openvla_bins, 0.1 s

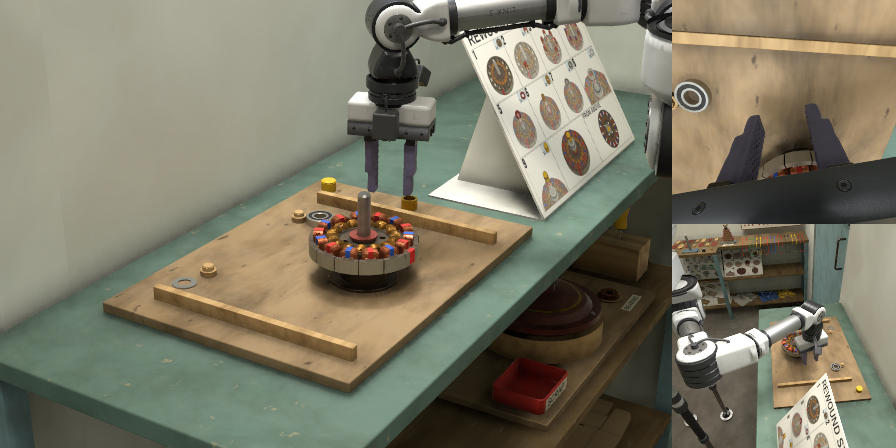R 75 -55 1532, 0 92 40, 96 11 -25, 38. Base. Camera 656, 0 -92 -40

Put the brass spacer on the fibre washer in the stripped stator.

134 125 146 128 132 130 89 128 128 128
